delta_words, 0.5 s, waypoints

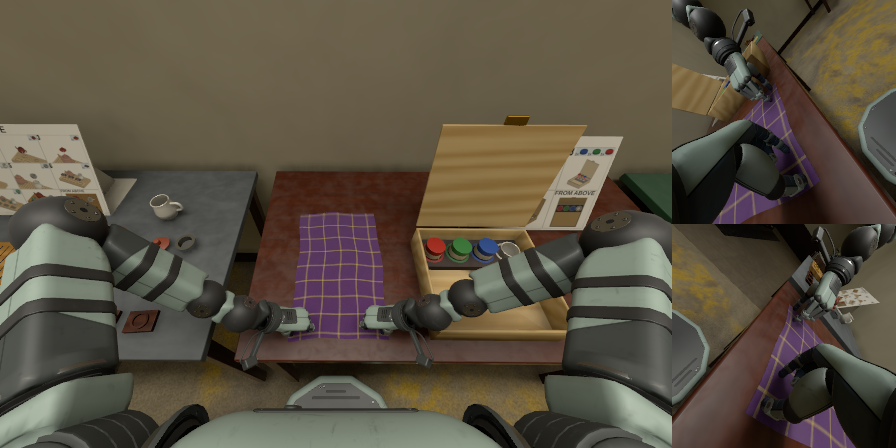R 98 680 173, 0 100 1, -97 0 23, 21, tips 12 16 104, 12 62 105, 5 37 62, -8 34 55. L -93 681 168, 1 100 0, -98 1 -21, 21, tips 12 -16 104, 13 -62 105, 5 -36 63, -8 -34 56. Base. Head 0 53. Camera 1493, 0 80 60, 100 0 0

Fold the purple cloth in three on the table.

R left 2 down 5 tipaway 0 close 16t500505500i500496500m500500500r500500500 L right 1 down 4 away 1 tipaway 0 close 21t502480496i502519496m500500495r500500496 B500500500 E501500
